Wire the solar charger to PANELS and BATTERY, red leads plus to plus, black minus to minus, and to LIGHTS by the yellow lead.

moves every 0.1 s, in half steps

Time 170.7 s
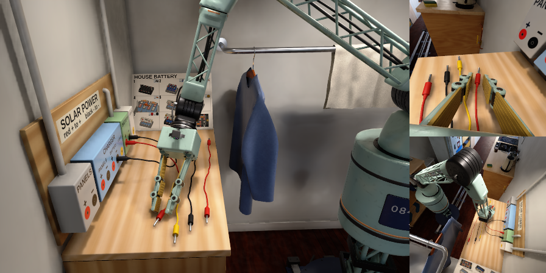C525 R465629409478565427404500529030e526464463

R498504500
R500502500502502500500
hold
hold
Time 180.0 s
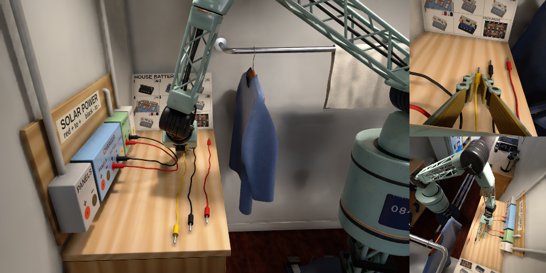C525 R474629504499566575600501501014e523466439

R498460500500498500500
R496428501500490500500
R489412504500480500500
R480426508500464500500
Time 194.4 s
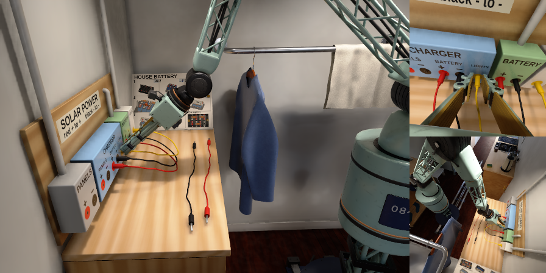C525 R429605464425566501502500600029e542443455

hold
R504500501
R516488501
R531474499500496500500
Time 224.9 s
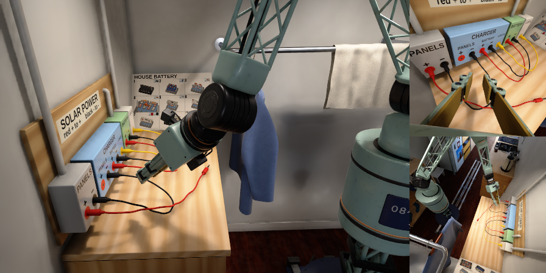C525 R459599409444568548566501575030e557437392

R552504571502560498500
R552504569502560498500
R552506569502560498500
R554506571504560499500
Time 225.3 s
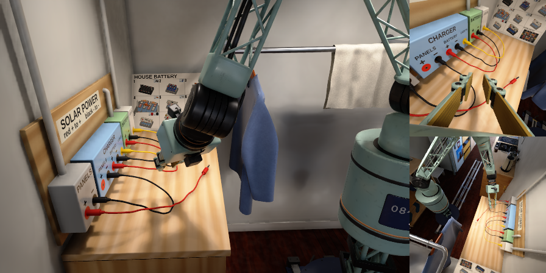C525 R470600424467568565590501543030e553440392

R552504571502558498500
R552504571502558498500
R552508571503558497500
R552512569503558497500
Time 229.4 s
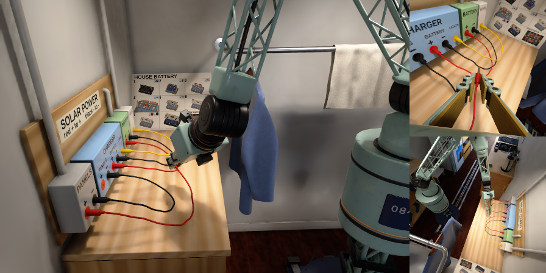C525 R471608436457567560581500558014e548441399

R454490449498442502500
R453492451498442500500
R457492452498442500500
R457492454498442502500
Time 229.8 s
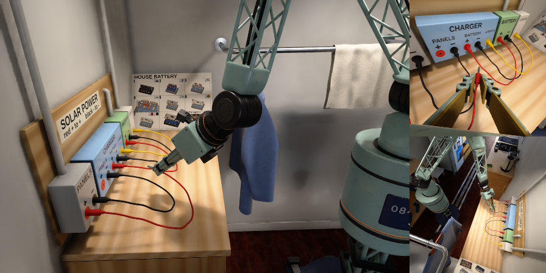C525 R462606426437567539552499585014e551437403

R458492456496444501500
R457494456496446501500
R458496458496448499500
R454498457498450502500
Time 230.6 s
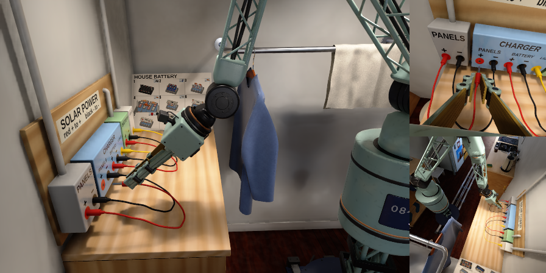C525 R444606412427568499499500600014e548438419

hold
hold
hold
hold
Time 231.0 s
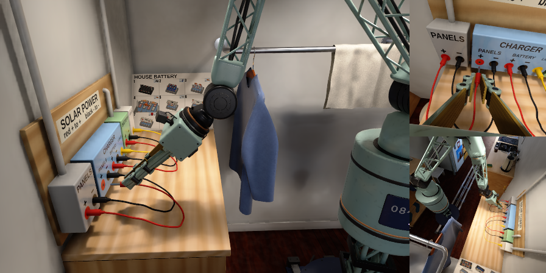C525 R444606412426568499499500600014e547438419

hold
hold
hold
R485500501500498500500
R473502500500496500500
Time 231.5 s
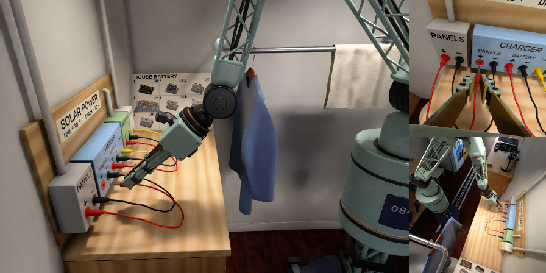C525 R443606412426567499498500600014e546439419

R469502501500496500500
R473498500
R478498499
R480500500
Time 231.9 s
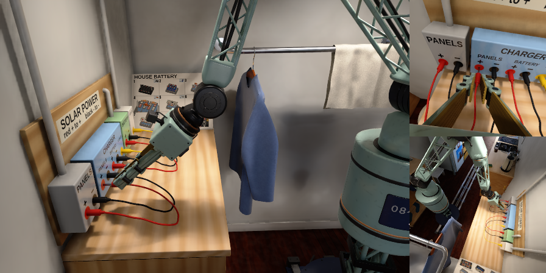C525 R437606412426568497496500600014e545440421

R478500499
R478500499500500502500
R476500499499500504500
R476498499
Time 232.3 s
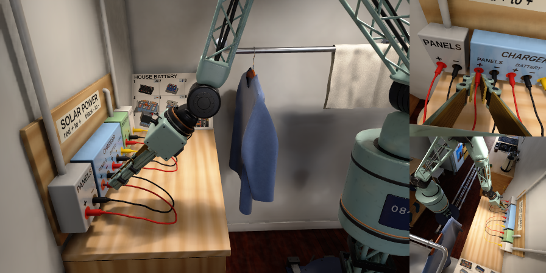C525 R434607412427568497497500600014e543441421

R469498499501500506500
R471500500
R476500499
R476502499
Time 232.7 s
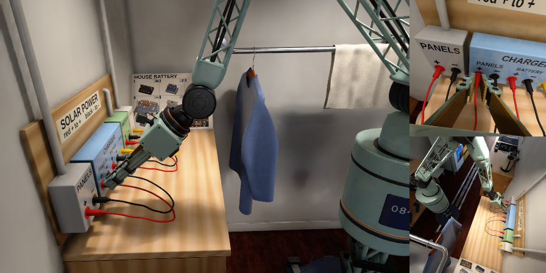C525 R431606412426567497497500600014e542442421

R478500499
hold
hold
hold
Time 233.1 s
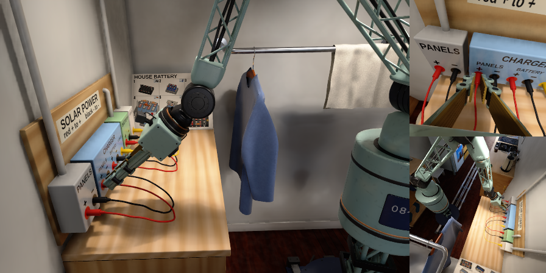C525 R431606412426568497497500600014e542442421

R490500500499500504500
R498500500500500502516
R500500500
hold
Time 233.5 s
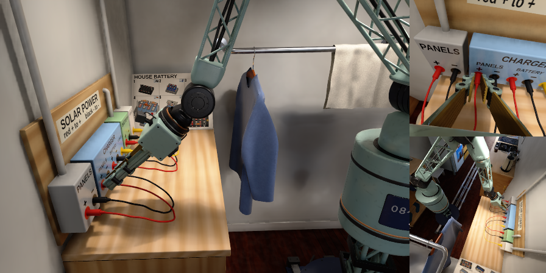C525 R431606412426568497497500600023e542442421

hold
R500500500500500500500
hold
R502498500
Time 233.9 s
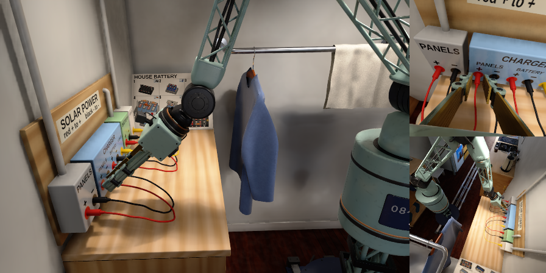C525 R431606412426568497497500600031e542442421

R512490501
R527478500
R547456500
R562438499
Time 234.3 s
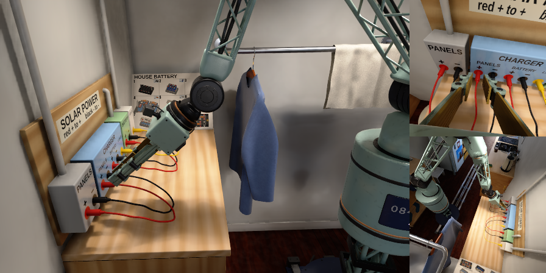C525 R437600412426567497497500600030e547438421

R573424502
R576418500
R571418501
R564424500
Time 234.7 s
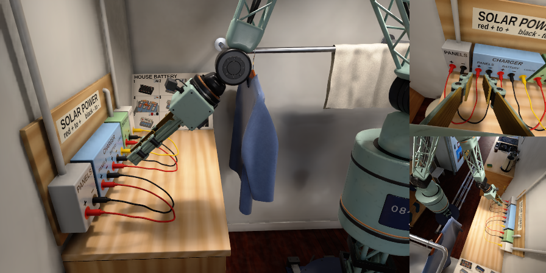C525 R453583412426567497496500600031e565423423

R547442502
R531462501
R514482501
hold
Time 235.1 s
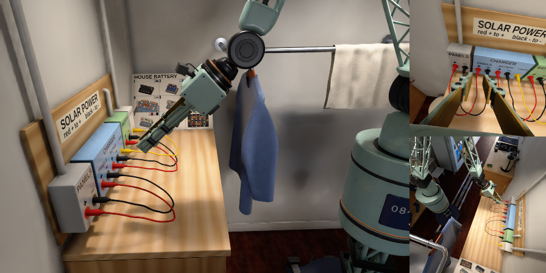C525 R458576412426567497496500600031e576416424

hold
hold
hold
hold
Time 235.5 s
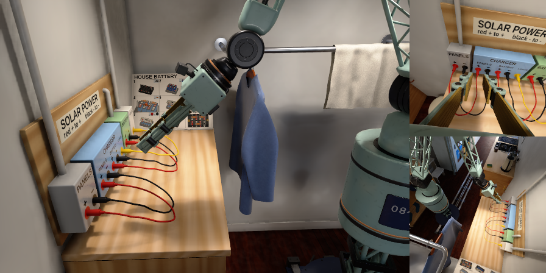C525 R458577412426567497497500600030e576416424

hold
hold
hold
hold
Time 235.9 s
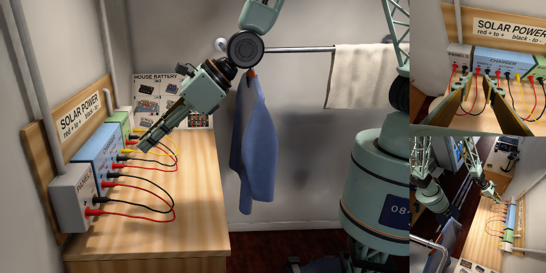C525 R458577412426567497497500600030e576416424

done
